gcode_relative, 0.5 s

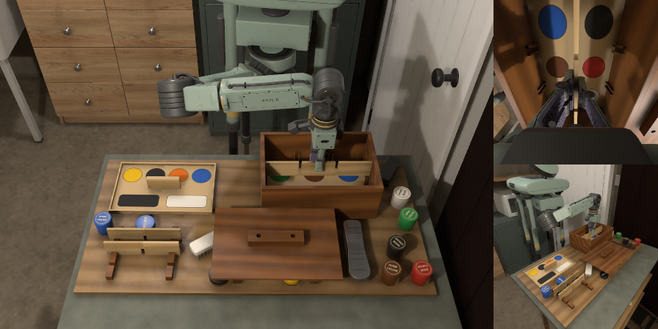R 508 161 113, 0 0 -100, 99 15 0, 5. Base. Camera 1466 131 1097, -68 -11 -72, -15 99 -1

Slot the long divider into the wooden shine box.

G91 G1 X0.0 Y0.0 Z-3.5 A0.0 B0.0 C0.0 S0.5
